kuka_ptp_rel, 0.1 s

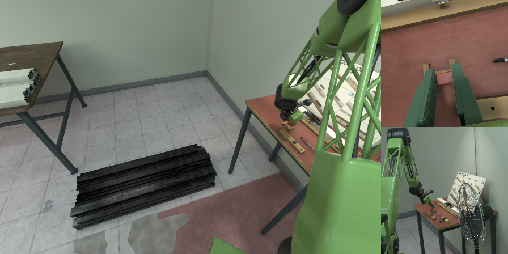R joints -12 38 118 -86 27 -46, 835 47 891, 42 -38 -83, -67 -74 0, 22. Torso joints 595. Camera 13 231 1519, 63 31 -71, 44 -90 0

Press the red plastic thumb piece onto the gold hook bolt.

PTP_REL {A1 1.47, A2 0.27, A3 -1.78, A4 2.45, A5 -0.18, A6 -3.60}
GRIP(0.4)
